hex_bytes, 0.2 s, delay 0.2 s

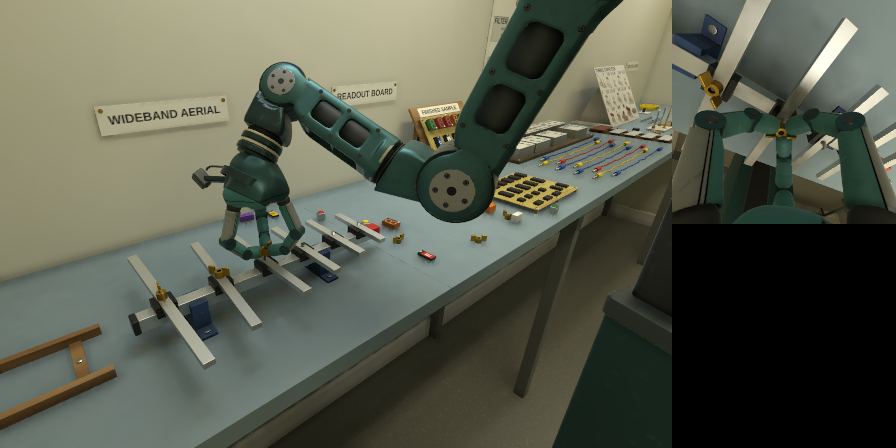R -108 296 504, 6 100 -1, 73 -3 68, 9, tips 0 -14 135, 9 5 136, -11 6 137. Base. Camera 368, 0 44 90, 100 0 0

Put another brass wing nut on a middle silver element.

80F7F68017DB811801FFF80080080080F80E7FF800800800800800800
